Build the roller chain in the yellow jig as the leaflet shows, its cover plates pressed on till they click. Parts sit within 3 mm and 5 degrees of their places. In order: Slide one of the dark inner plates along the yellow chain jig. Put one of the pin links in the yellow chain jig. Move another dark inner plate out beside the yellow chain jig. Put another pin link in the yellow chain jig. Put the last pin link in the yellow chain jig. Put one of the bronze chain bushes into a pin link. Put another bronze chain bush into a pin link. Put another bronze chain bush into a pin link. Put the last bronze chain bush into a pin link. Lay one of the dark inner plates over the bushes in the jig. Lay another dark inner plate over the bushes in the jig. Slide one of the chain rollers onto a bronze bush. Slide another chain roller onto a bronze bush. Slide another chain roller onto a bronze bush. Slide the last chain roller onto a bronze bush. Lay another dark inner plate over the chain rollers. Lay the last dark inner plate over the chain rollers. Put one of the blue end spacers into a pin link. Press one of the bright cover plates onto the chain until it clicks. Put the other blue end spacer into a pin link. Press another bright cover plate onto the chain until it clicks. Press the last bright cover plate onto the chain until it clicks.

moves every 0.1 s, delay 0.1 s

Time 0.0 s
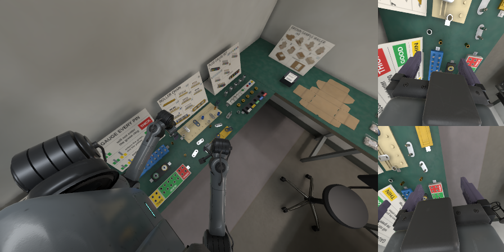C566 R532686282500600500569500427094e522649193 L469699322500600500569500428094e430651241 E546566

hold
R502502497 L500501500500502500500
R505505493 L500501500500505500500
R511511484 L501503501500510500500
R517518475 L502505501500517500500
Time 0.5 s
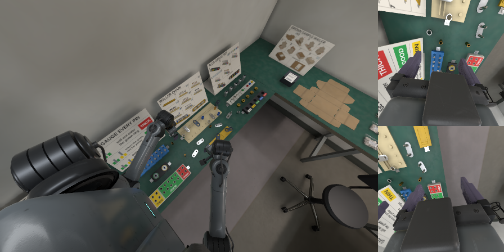C566 R533688280500600500569500427094e523649192 L469699322500600500565500424094e430651241 E546566

R524523466500495500500 L503506501500523500500
R529526459500489500500 L503508501500527500500
R532526455500486500500 L503508502500527500500
R533523452500485500500 L503507502500525500500
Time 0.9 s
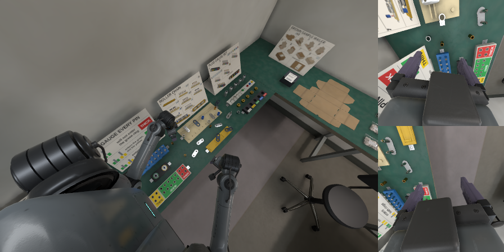C566 R544698264500600500576500435094e521652179 L470702323500600500533500406094e432651242 E546566

R534517451500484500500 L502505502500521500500
R535513450500484499500 L502504501500516500500
R535508450500485499500 L501504501500511500500
R536503449500485500500 L501505501500506500500
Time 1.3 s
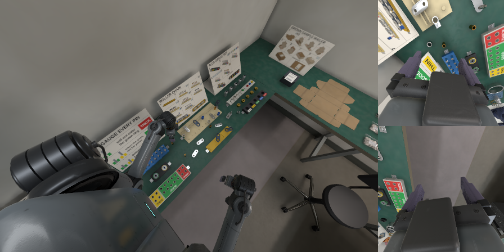C566 R559705242500600500590500456094e515652165 L471704324500600500505500400094e434651243 E546566

R536501449500485500500 L501504501
R535500450499485499500
R533500453499486499500
R530500458500487500500
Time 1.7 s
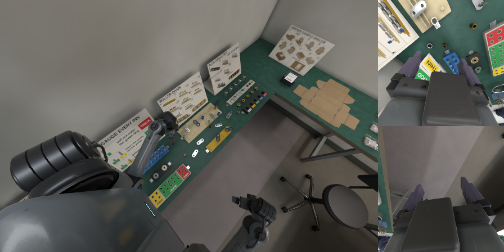C566 R573706222500600500597500475094e506651162 L471706324500600500501500400094e433651244 E546566

R524500466500489500500
R519500474499492499500
R514500482499495499500
R509499489500497500500
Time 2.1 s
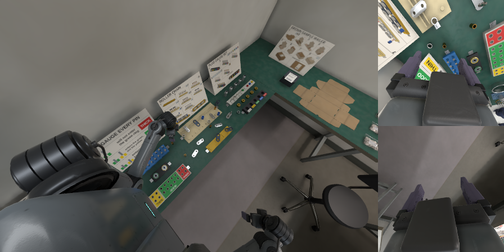C566 R584706206500600500600500491094e504651166 L471706324500600500501500400094e433651244 E546566

R505499494
hold
L500500500
hold
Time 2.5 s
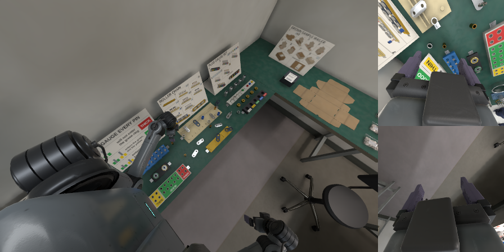C566 R587705202500600500600500494094e504651168 L471706324500600500501500400094e433651244 E546566

hold
B501499502
B503496507
B506492513
B509488520
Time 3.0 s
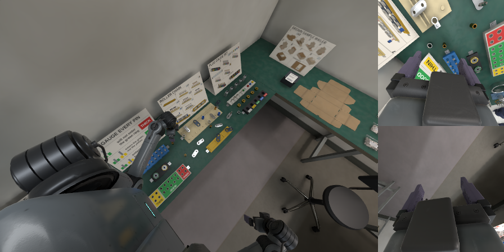C566 R587706203500600500600500494094e505651168 L471706324500600500502500400094e434651243 E546566

B512484527
B515480534
B517477540
B520473545
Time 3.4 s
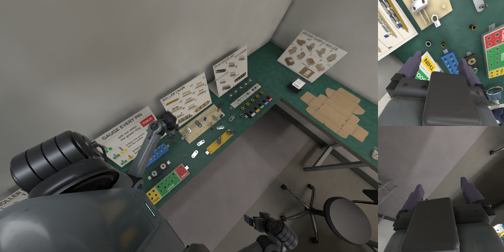C566 R593704210500600500600500495094e511650174 L476704330500600500502500400094e439650250 E546566

B523470550
B526467556
B528465561
B530463566
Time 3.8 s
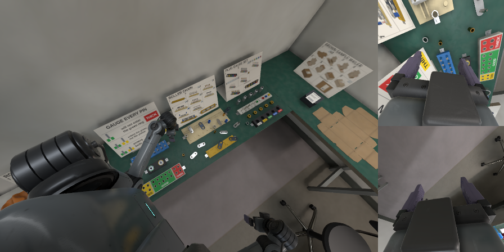C566 R597706208500600500600500497094e516652170 L477706325500600500505500400094e442652244 E546566

B532460570
B534458573
B535457576
B536456578
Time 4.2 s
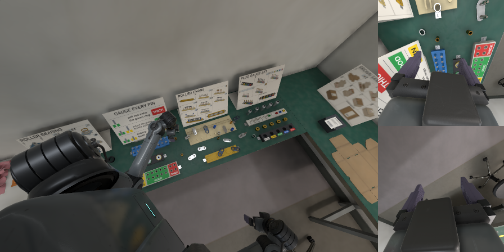C566 R590700209500600500600500497094e509645172 L471700327500600500504500400094e436645246 E546566

B537454580
B538453581
B539453582
B539453583
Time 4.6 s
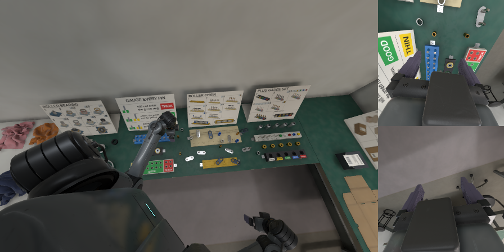C567 R595708205500600500600500498094e514653167 L474708322500600500505500400094e440653240 E546566

B539453583
B539454583
B538454581
B537455579
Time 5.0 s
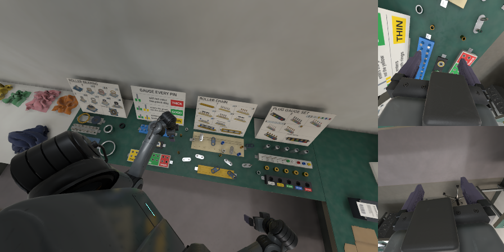C566 R593703209500600500600500498094e512648172 L474703326500600500505500400094e439648245 E546566

B536456576
B534458574
R500500501 B532460571
B530462566
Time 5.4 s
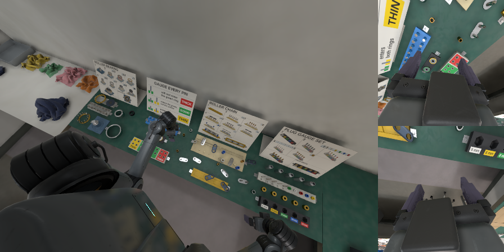C567 R588707205500600500600500495094e506653169 L470707324500600500503500400094e434653244 E546566

B529464562
B527467557
B524470552
B521473547
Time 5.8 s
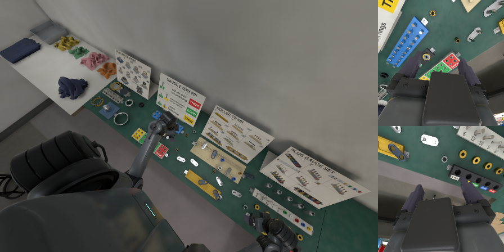C566 R592703208500600500600500496094e511649171 L474703326500600500504500400094e438649245 E546566

B518476542
B515479535
B512483528
B510487522
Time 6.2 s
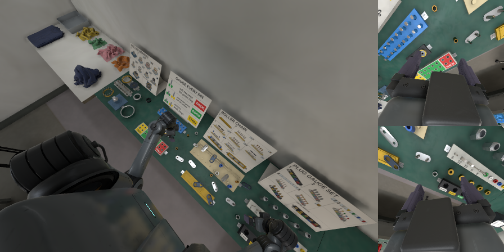C567 R589708203500600500600500496094e507653167 L472708323500600500503500400094e435653242 E546566

B507491516
B504495509
hold
hold
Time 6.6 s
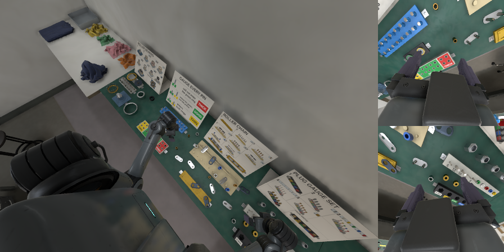C568 R588707201500600500600500494094e505653166 L472707322500600500501500400094e434653242 E546566

hold
R500504500e500504500 L500504500e500504500
R500511500e500512500 L500511500e500511500
R500519500e500518500 L500519500e500518500
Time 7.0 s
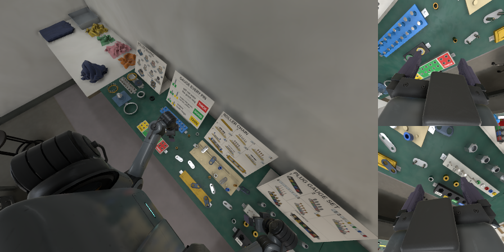C568 R588707201500600500600500494094e505653166 L472707322500600500501500400094e434653242 E546566

R500523500e501521499 L500524500e499521501
R500524500e501521498 L500524500e498521501
R500521500e500520499 L500520500e500520500
R500514499e499519502 L500514500e503519498
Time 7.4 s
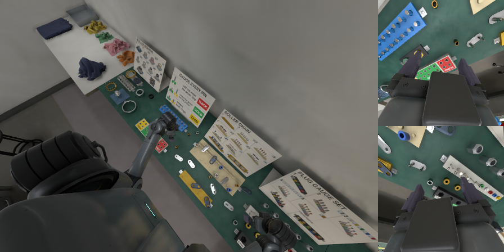C566 R590705205500600500600500494094e508651169 L474705326500600500502500400094e435651246 E546566

Re499511503
R500501500
hold
hold
